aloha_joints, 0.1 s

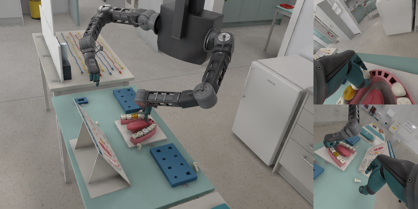R joints -10 85 -6 120 100 -48 -40, 414 -320 238, 0 0 -100, 49 87 0, 28, tips 15 17 124, 15 77 125, 6 44 74, -10 40 65. L joints 60 17 -103 92 -82 67 89, 275 -34 57, 0 0 -100, 94 35 0, 17, tips 15 -24 124, 15 -69 126, 7 -44 66, -10 -41 59. Torso joints 468. Base. Camera 1443 750 1082, -71 -44 -55, -58 81 9
[1.052, 0.291, -1.789, 1.604, -1.425, 1.174, 1.561, 0.18, 0.015, -0.024, 0.124, 0.015, -0.069, 0.126, 0.007, -0.044, 0.066, -0.010, -0.041, 0.059, -0.170, 1.477, -0.098, 2.100, 1.752, -0.843, -0.694, 0.29, 0.015, 0.017, 0.124, 0.015, 0.077, 0.125, 0.006, 0.044, 0.074, -0.010, 0.040, 0.065, 0.468, 0.000, 0.000, 0.000]

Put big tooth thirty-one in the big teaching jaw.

[1.054, 0.292, -1.788, 1.608, -1.424, 1.175, 1.564, 0.19, 0.016, -0.023, 0.124, 0.015, -0.069, 0.126, 0.007, -0.044, 0.070, -0.010, -0.040, 0.065, -0.170, 1.477, -0.099, 2.100, 1.752, -0.843, -0.694, 0.29, 0.015, 0.017, 0.124, 0.015, 0.077, 0.125, 0.007, 0.044, 0.074, -0.010, 0.040, 0.065, 0.468, 0.000, 0.000, 0.000]
